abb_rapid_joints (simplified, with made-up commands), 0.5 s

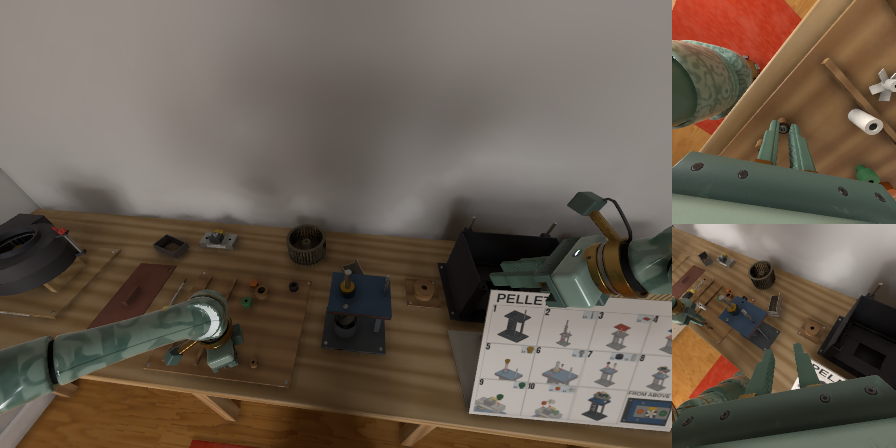R joints 57 80 -57 133 94 -60 -155, 413 -245 349, 46 45 -76, 70 -71 0, 27. L joints 30 52 -65 102 73 -84 11, 339 290 28, -1 0 -100, 88 48 -1, 14. Torso joints 421. Base. Camera 123 9 698, 73 8 -67, 11 -99 0
T_ROB_R: MoveAbsJ [56.9,80.5,-56.9,133.5,94.1,-60.1,-155.1], v10, fine, tool0;
T_ROB_R: g_MoveTo 27.3;
T_ROB_L: MoveAbsJ [29.9,52.3,-64.7,101.5,73.1,-84.1,10.8], v10, fine, tool0;
T_ROB_L: g_MoveTo 14.4;
Set_torso [420.9];
Set_base [0.0,0.0,0.0];

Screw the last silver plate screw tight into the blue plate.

T_ROB_R: MoveAbsJ [56.9,80.4,-56.9,133.4,94.2,-60.2,-155.1], v10, fine, tool0;
T_ROB_L: MoveAbsJ [29.8,52.1,-64.7,101.2,72.8,-83.9,11.2], v10, fine, tool0;
T_ROB_L: g_MoveTo 7.3;
